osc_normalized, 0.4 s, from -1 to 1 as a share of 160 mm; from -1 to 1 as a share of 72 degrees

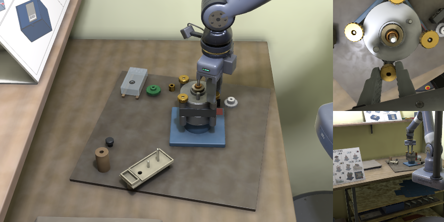R 423 -145 158, 0 0 -100, -70 -72 0, 24. Camera 823 742 942, -23 -72 -65, -95 32 -2

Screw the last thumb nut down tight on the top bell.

[-0.002, -0.003, -0.049, 0.000, 0.000, 0.000, 0.97]
